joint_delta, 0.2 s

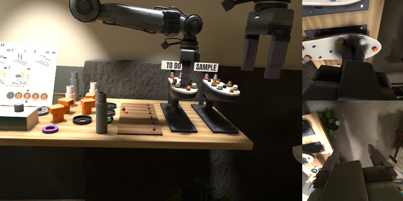R joints 20 -6 -16 82 0 -103 17, 525 -100 285, 0 0 -100, 0 -100 0, 94. L joints 3 0 2 87 5 -90 -22, 449 265 177, 0 0 -100, -26 -96 0, 13. Torso joints 711. Base. Camera 239 -600 345, 10 96 -27, 99 -8 6

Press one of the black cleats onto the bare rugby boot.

R500500500502500498500500 L500499501484500518500487 T499 B500500500
